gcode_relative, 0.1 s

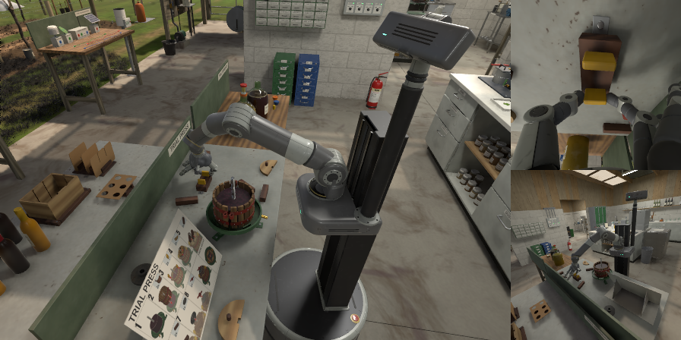R 606 -363 825, -5 -34 -94, 99 -15 0, 35, tips 0 -31 176, 30 122 159, 0 27 178, -30 121 161. Base. Camera 370 878 1790, -2 -79 -61, -100 2 1

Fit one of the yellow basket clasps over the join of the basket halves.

G91 G1 X-0.4 Y-0.2 Z8.3 A0.0 B0.0 C0.0 S19.5
M100 (thumb) 0.0 1.3 -0.2
M100 (index) 0.0 -2.7 1.9
M100 (middle) 0.0 -1.4 -0.1
M100 (ring) 0.0 -2.6 1.9
